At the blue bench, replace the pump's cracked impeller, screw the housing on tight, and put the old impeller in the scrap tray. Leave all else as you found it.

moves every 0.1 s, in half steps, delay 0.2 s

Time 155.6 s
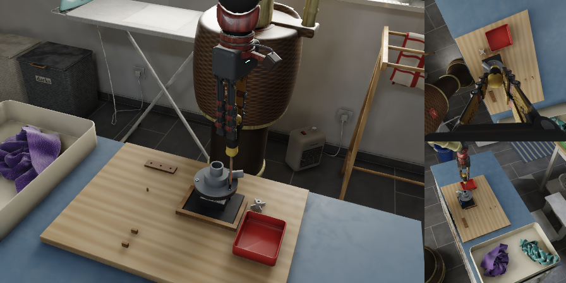C536 R513618429504600498458500409031e524487515

R500502498500378502500
R502502498500378502500
R504502498500378502500
R502504498500378500500
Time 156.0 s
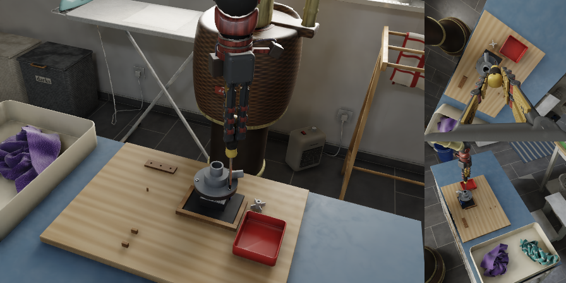C536 R514618428503600501544500410031e524488513

R504504500500380500500
R504504504498380500500
R507504507498380502500
R510504505500380502500
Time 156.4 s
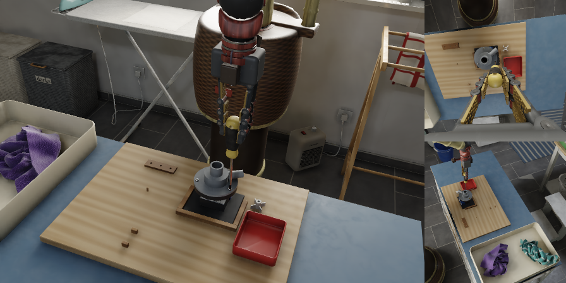C536 R515618427502600503598499479031e525489511

R507504507500378502500
R505504509500378500500
R505504511500378500500
R503504510500380500500
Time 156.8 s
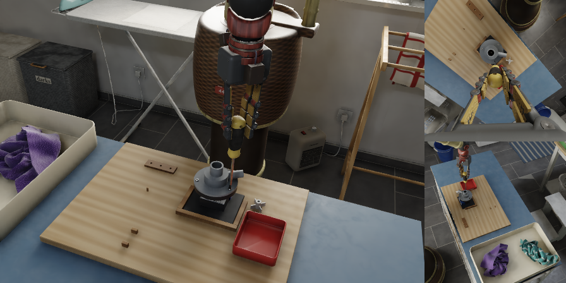C536 R516618427499600502578500563031e527489512

R503504512500380500500
R501504512500380500500
R499504514500378500500
R497504514500378500500
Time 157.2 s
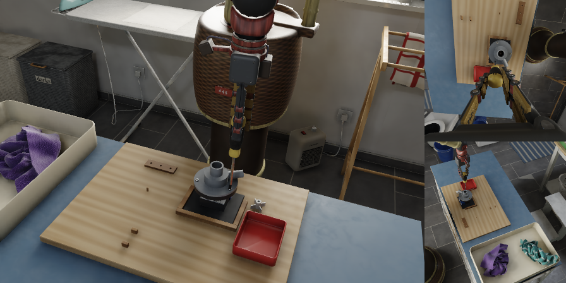C536 R517618428498600500499500600031e528487514

R495504514500380500500
R493504511500380500500
R491504507500388500500
R497504508500428502500
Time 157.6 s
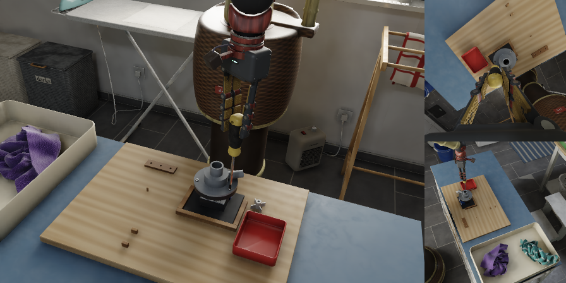C536 R516618430499600498415501553031e527486516

R499504506
hold
hold
R498492502502500500500
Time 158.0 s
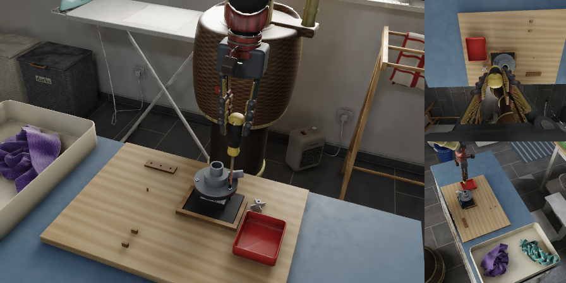C536 R516618430499600498406500534031e527486516

R498482500502508500500
R500480500502548500500
R504486502500594500500
R502494502500616500500
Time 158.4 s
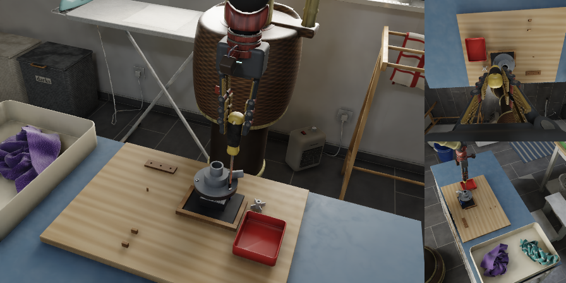C536 R516616429499600499412500548031e527486516

R500496500500618500500
R500496500500618500500
R500496498500620500500
R498496500500620500500
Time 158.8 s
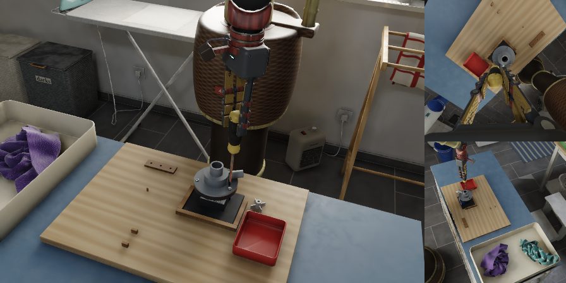C536 R516616429498600500492499600031e527486515

R498496500500620500500
R496496500500620500500
R496496502500620500500
R496496502500618500500
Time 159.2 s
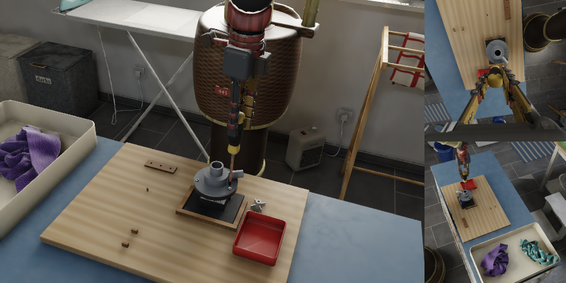C536 R516616428499600502565499576031e527487514

R496496502500618500500
R496496502500620500500
R496496504500620500500
R495496506500620500500
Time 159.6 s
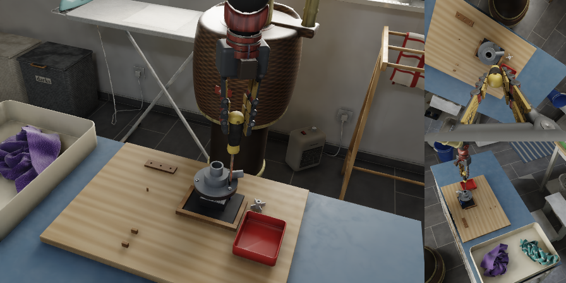C536 R515616428500600502600500497031e526488514

R495496506500620500500
R495496506500620500500
R495496508500620500500
R497496508500620500500
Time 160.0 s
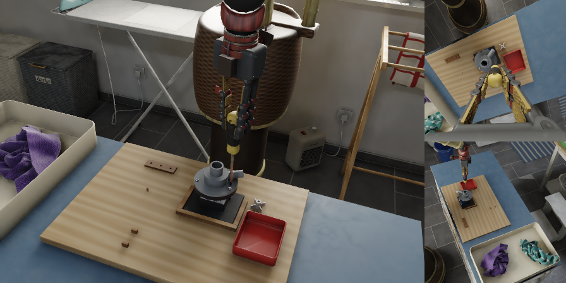C536 R515616428502600501560500420031e526487514

R499496508500618500500
R499496508500618500500
R499496506500612500500
R500494504500570500500
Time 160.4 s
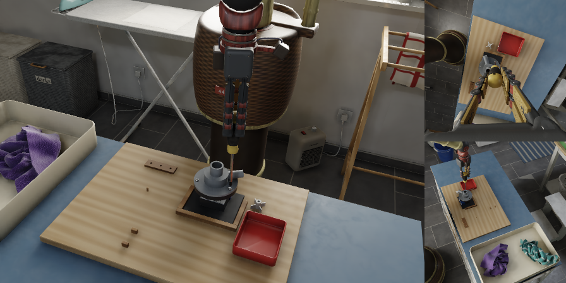C536 R514616429502600500475500403031e525486516

R500494504500526500500
hold
Re497498488
hold
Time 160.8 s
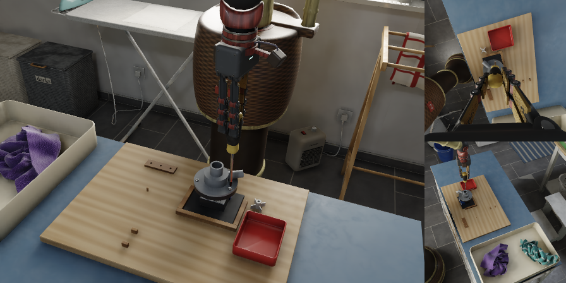C536 R514615429501600499446500416031e526486516

hold
R498508504
R498518504500492500500
R496514504498450500500
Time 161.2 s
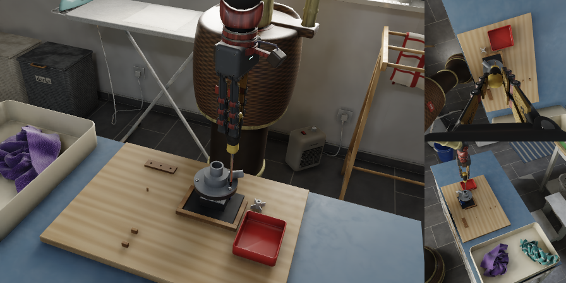C536 R514616429501600499446500416031e525486515

R496504502498406500500
R496502498500384500500
R496502498500380500500
R498502498500380500500
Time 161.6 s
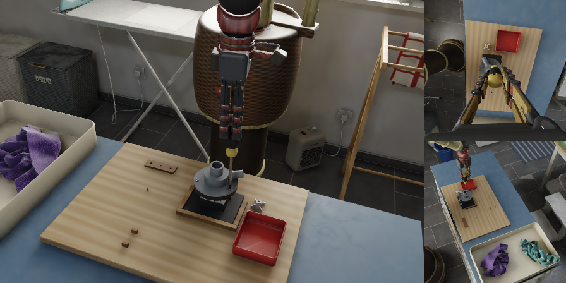C536 R514618429502600500501500400031e525487514

R502502500498380502500
R504502500498378502500
R506502503498378502500
R504502500500380500500
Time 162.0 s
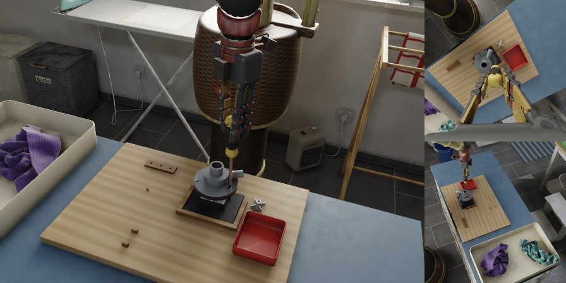C536 R514618427502600501579499438031e525488513

R504502502500380500500
R506502503500378500500
R510502505500378502500
R509502507500380502500
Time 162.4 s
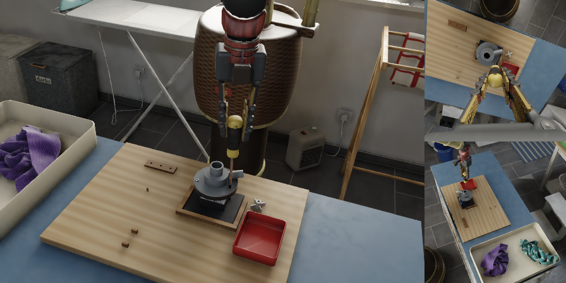C536 R515618427501600502597499523031e526489512

R505502513498380500500
R501502510500378498500
R499502512500378498500
R501502512500380500500
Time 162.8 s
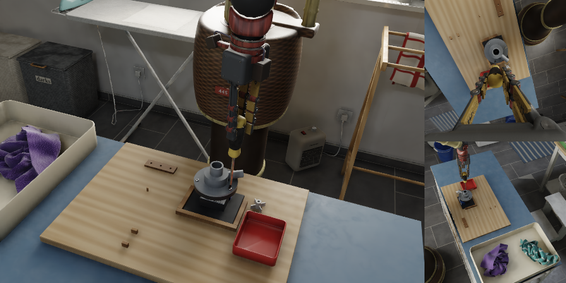C536 R517618428499600501532500595031e527488513

R503504514500380502500
R501504514500378502500
R497504510502378500500
R493504509502380500500
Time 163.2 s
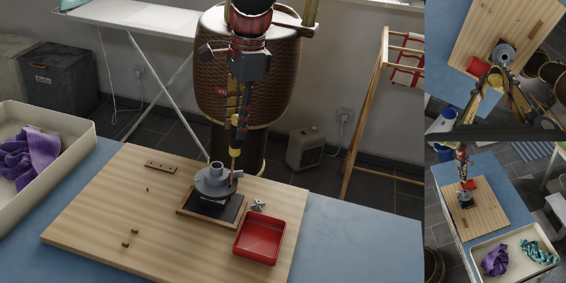C536 R517618430498600498446500584031e528486515

R491504505502388500500
R493504507500428500500
hold
hold
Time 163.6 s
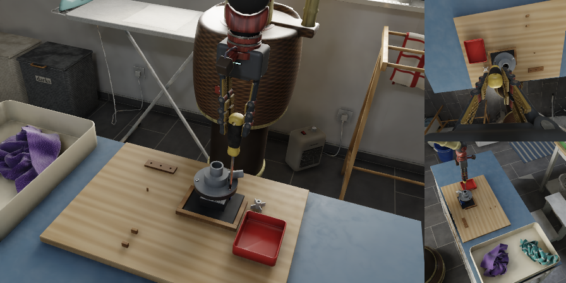C536 R516618430500600499407501536031e526486515

hold
R500492504
R498482502502506500500
R500480500502548500500
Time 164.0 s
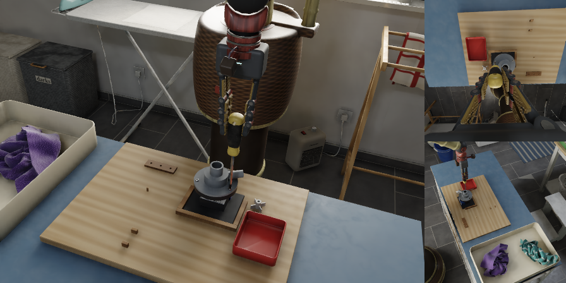C536 R516618430500600498406500535031e527486516

R502488502500594500500
R504494500500616500500
R502494500500620500500
R500496500500620500500
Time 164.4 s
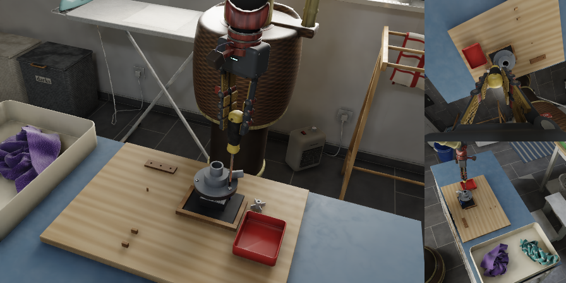C536 R516616429499600500440500580031e527486516

R498496498500618500500
R498496498500618500500
R498496500500620500500
R498496502500620500500
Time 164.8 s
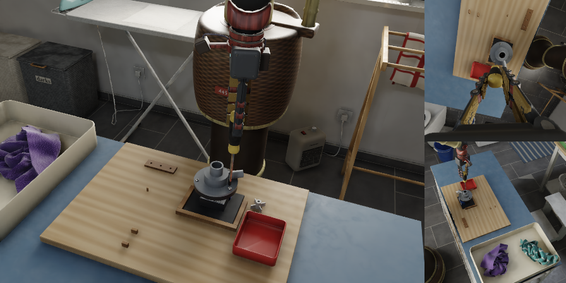C536 R516615428499600500525500597031e527486515

R496496502500620500500
R496496502500620500500
R496496502500620500500
R496496502500620500500
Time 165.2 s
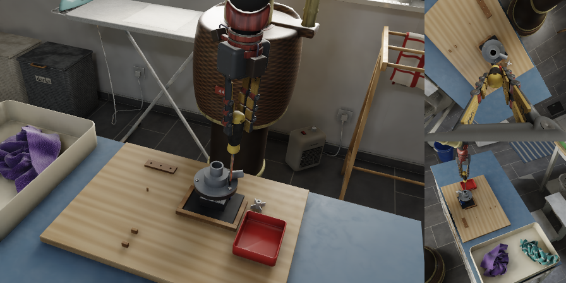C536 R516616428500600501592500540031e527487514

R496496504500620500500
R496496504500618500500
R496494504500618500500
R495496506500620500500
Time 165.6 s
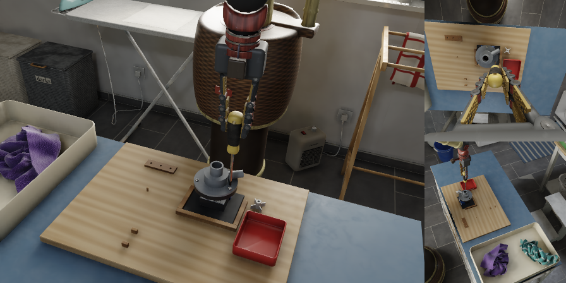C536 R515616428500600501589500454031e526487514

R495496508500620500500
R497496508500620500500
R497494508500620500500
R499496508500620500500
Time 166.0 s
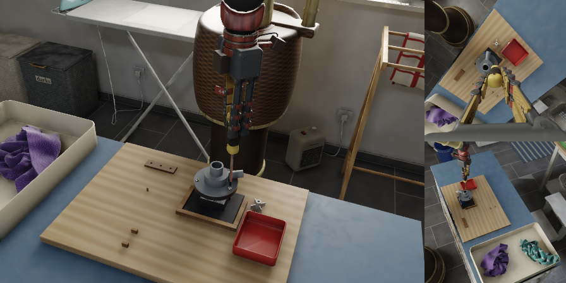C536 R514615428501600501519500402031e526487515

R499496506500612500500
R500496504500570500500
R500496504
R499496506498504500500
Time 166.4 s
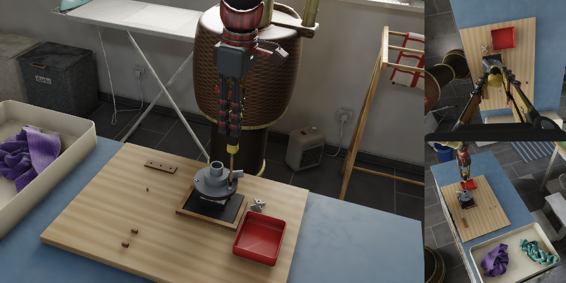C536 R514615429501600500447501415031e526486515

Re497500486
R498496504500500500500
hold
hold
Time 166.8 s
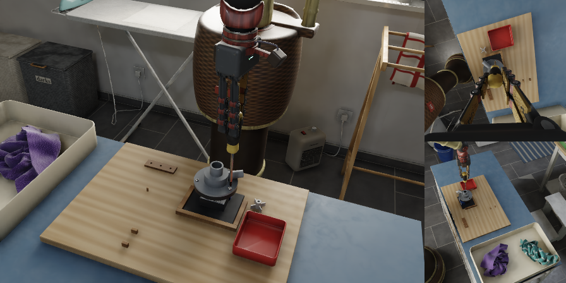C536 R514615429501600499446500416031e526485516

R500496504
hold
R500502504
R500514504
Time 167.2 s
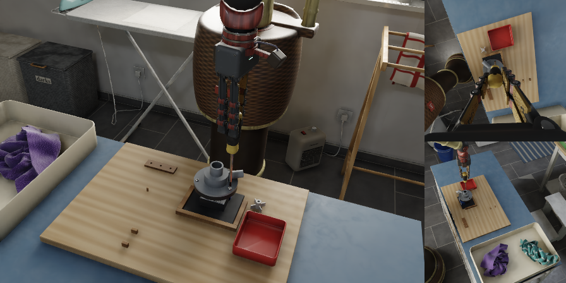C536 R514615429501600500446500416031e526486515

R498516504500474500500
R496506500500426500500
R496504500500392500500
R494502501498382500500
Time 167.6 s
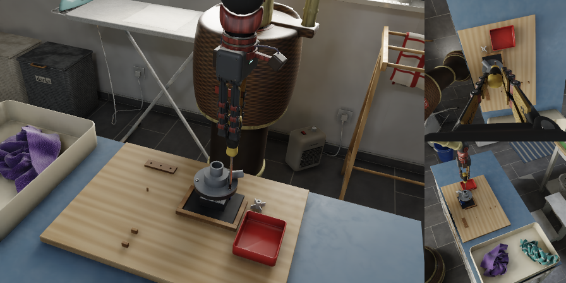C536 R514618429501600500468500405031e525487514

R496502500498380500500
R502502498500380502500
R504502496500378502500
R504502500498378502500
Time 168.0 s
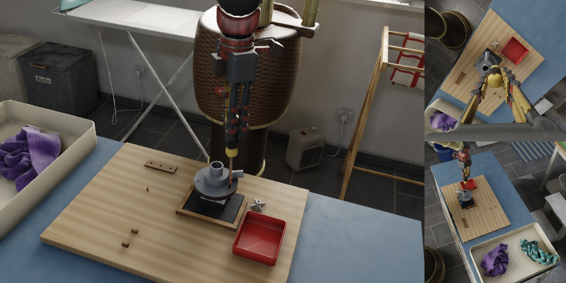C536 R514618428502600501553500415031e525488513

R504502502498380500500
R506502505498380500500
R506502503500378500500
R506502505500378500500
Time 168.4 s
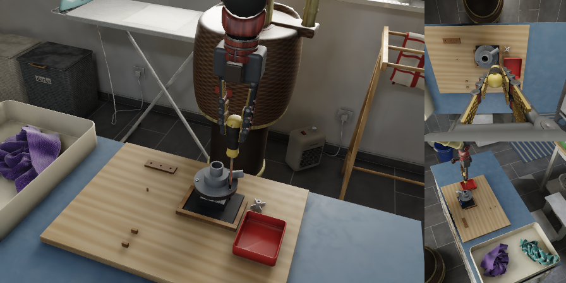C536 R515618427500600501600500500031e526488512

R507502507500380500500
R507502509500380500500
R505502511500378500500
R505502513500378500500
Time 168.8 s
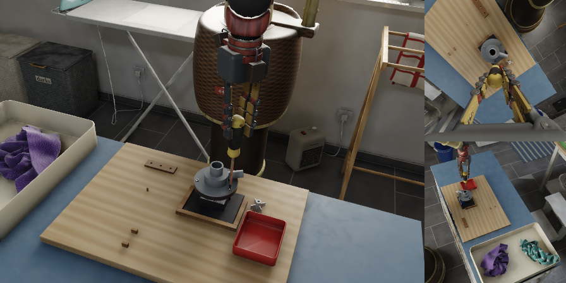C536 R516618427499600501570500571031e527488513

R503502514500380500500
R499502510502380498500
R495502512502380498500
R497502512502380500500
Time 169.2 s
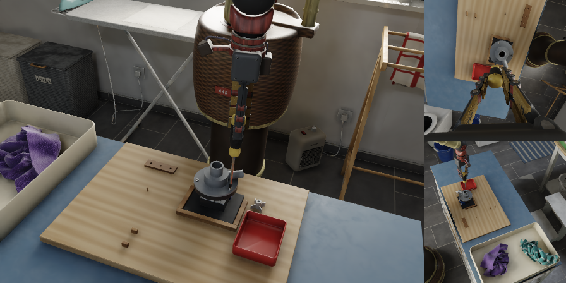C536 R517618429499600499488501599031e527487515

R497504514500378502500
R497502508502378502500
R493502505502406500500
R496504504502454500500
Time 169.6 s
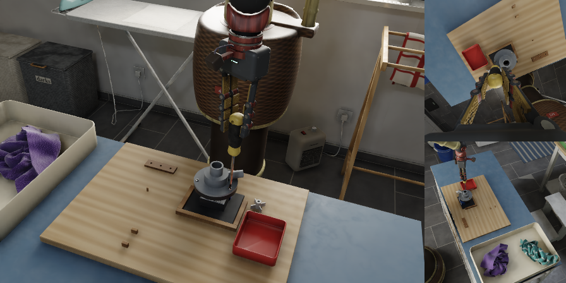C536 R516618430500600498415501552031e527486516

hold
R499504506
hold
R499496506
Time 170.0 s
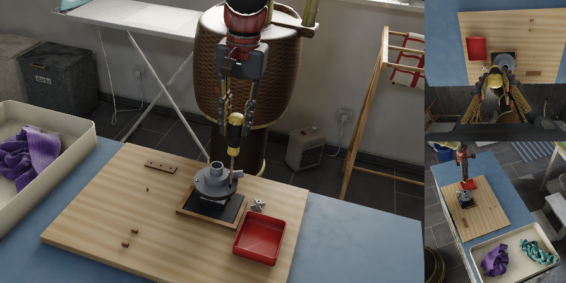C536 R516618430500600499406501534031e526486515

R500486504
R500480504500526500500
R500482504500574500500
R502490502500608500500
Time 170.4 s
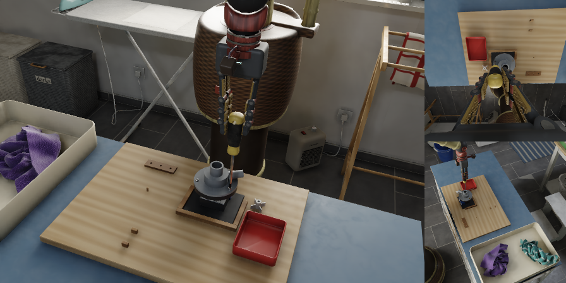C536 R516616430500600499409500541031e527485516

R504496500500618500500
R502498498500618500500
R500496496500618500500
R498494498500620500500
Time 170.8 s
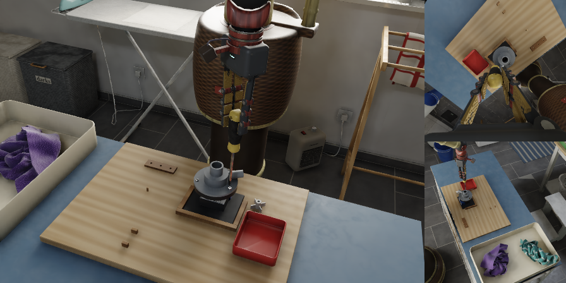C536 R516616429499600499470500595031e527486516

R498494500500620500500
R498496500500620500500
R496496500500620500500
R494498499500620500500
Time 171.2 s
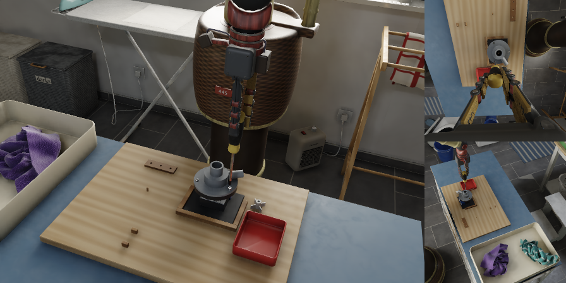C536 R516615428499600501556500583031e527486515

R494496499500620500500
R496496502500620500500
R496494504500618500500
R495496506500618500500
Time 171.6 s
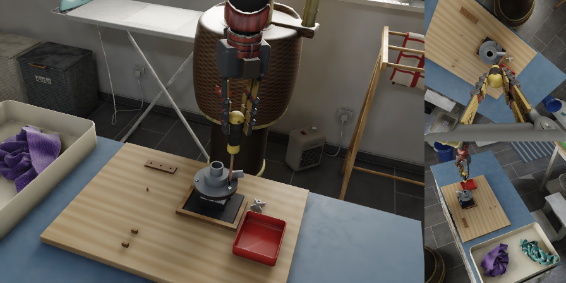C536 R515615428500600501600500508031e527487514

R495496508498620500500
R495496508498620500500
R495494506500620500500
R498496504502620500500
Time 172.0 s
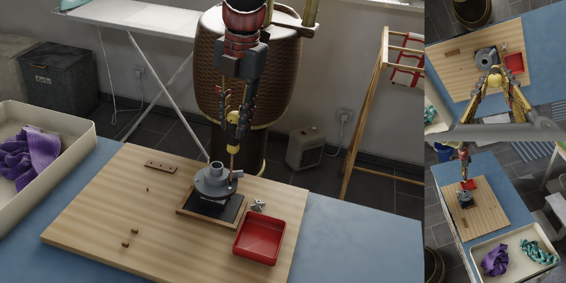C536 R514615428501600500568500427031e526487515

R499498508500620500500
R499498508500620500500
R499494508500620500500
R499494508500592500500
